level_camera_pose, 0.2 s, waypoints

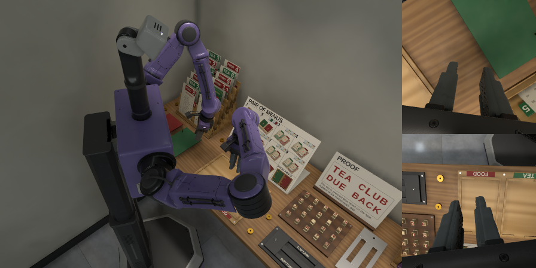R 133 870 673, -9 97 -22, -81 6 59, 20. L -16 1045 1010, -30 95 0, 2 0 100, 31. Base. Camera 1177, 0 72 70, 100 0 0
R533717418491597478419506559020 L496761503470595500502500600031 B500500500

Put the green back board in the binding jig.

L482766524462592494504508600031
